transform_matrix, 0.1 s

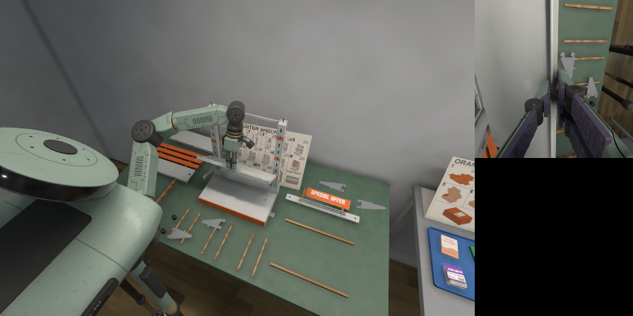R 623 -163 1039, -25 -1 -97, -97 -2 25, 7. Base. Camera -10 -497 1796, 64 31 -70, 42 -91 -2
matrix: 0.017 -0.968 -0.250 0.623 -1.000 -0.016 -0.006 -0.163 0.002 0.250 -0.968 1.039; gripper: 0.007
base: 0.000 0.000 0.000

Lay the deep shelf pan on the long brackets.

matrix: 0.018 -0.970 -0.244 0.636 -1.000 -0.015 -0.012 -0.166 0.008 0.244 -0.970 1.029; gripper: 0.000
